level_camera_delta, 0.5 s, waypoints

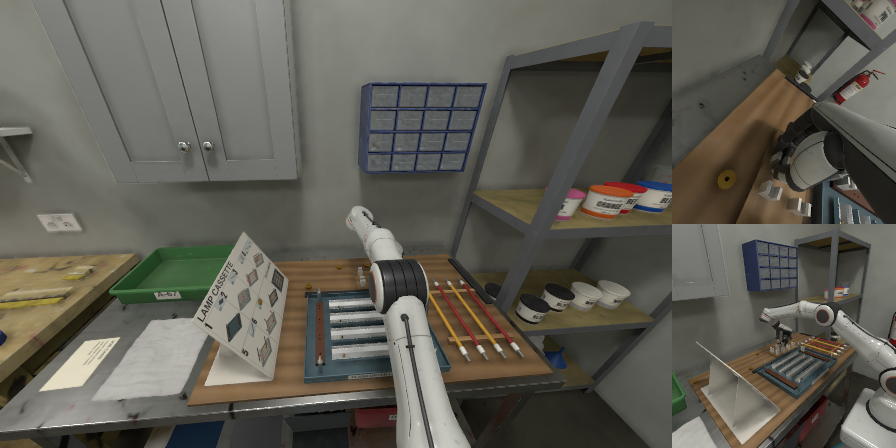R 217 629 777, 0 100 1, 100 0 7, 15, tips 22 46 177, 34 81 179, 9 82 178, -14 57 94, -31 56 85. Base. Head -5 28. Camera 680, 0 46 89, 100 0 0

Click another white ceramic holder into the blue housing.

R503450483500500500485t504540484i496481492m499481490r500500492l501501493 B500500500
